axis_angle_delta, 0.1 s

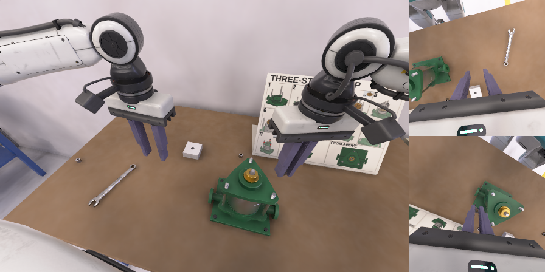R 425 -66 165, 1 0 -100, -43 90 0, 12. L 365 249 165, 0 0 -100, -4 100 0, 40. Base. Head 21 43. Camera 148 30 481, 69 26 -68, 36 -93 0

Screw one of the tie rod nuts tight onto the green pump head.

right position: -3.4 0.9 1.5; rotation: -0.01 0.04 1.00 15.8; gripper: 0.0
left position: -0.4 5.0 -1.1; rotation: 0.08 0.03 1.00 5.4; gripper: 3.7
base: 0.0 0.0 0.0
